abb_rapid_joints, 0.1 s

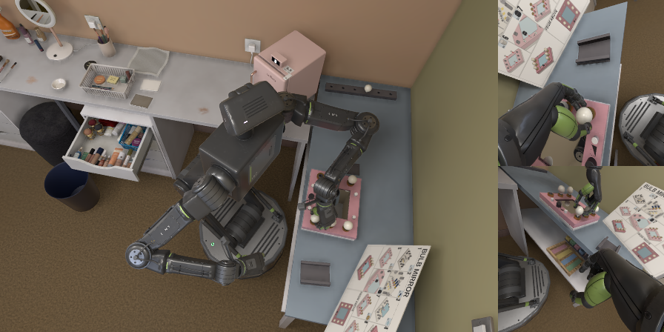R joints -40 57 21 135 86 -62 -24, 237 -245 65, -18 20 -96, 65 76 3, 26, tips 15 18 124, 15 75 126, 6 43 74, -10 40 66, -21 39 59. L joints 84 28 -100 120 63 -77 73, 352 37 86, -33 14 -93, -86 37 36, 32, tips 15 -22 125, 24 -69 125, 6 -68 126, -10 -40 67, -21 -39 60. Torso joints 389. Base. Camera 437 -542 1441, -29 40 -87, 81 59 0
T_ROB_R: MoveAbsJ [-40.4,56.9,21.4,135.1,85.8,-61.6,-24.5], vmax, fine, tool0;
T_ROB_R: g_MoveTo 26.4;
T_ROB_R: Set_thumb [14.8,18.0,124.3];
T_ROB_R: Set_index [15.0,75.4,125.7];
T_ROB_R: Set_middle [6.4,43.4,74.0];
T_ROB_R: Set_ring [-9.9,39.7,65.7];
T_ROB_R: Set_little [-21.0,39.2,59.4];
T_ROB_L: MoveAbsJ [83.7,28.4,-99.8,119.9,63.1,-76.6,72.6], vmax, fine, tool0;
T_ROB_L: g_MoveTo 31.9;
T_ROB_L: Set_thumb [15.5,-21.6,124.5];
T_ROB_L: Set_index [23.9,-68.7,125.3];
T_ROB_L: Set_middle [5.9,-68.4,125.7];
T_ROB_L: Set_ring [-9.9,-39.9,66.5];
T_ROB_L: Set_little [-21.4,-38.8,60.0];
Set_torso [388.6];
Set_base [0.0,0.0,0.0];

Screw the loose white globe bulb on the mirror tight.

T_ROB_R: g_MoveTo 26.2;
T_ROB_R: Set_thumb [14.8,17.5,124.3];
T_ROB_R: Set_index [15.0,75.1,125.7];
T_ROB_R: Set_middle [6.4,43.4,74.2];
T_ROB_R: Set_ring [-9.9,39.8,65.8];
T_ROB_R: Set_little [-21.6,39.2,59.0];
T_ROB_L: MoveAbsJ [84.5,29.0,-100.5,118.7,66.5,-70.5,51.6], vmax, fine, tool0;
T_ROB_L: g_MoveTo 16.3;
T_ROB_L: Set_thumb [15.5,-28.6,123.5];
T_ROB_L: Set_index [22.9,-66.7,125.3];
T_ROB_L: Set_middle [6.0,-65.4,124.7];
T_ROB_L: Set_ring [-9.9,-39.9,65.5];
T_ROB_L: Set_little [-21.4,-38.8,58.9];
Set_base [0.1,-0.2,0.0];
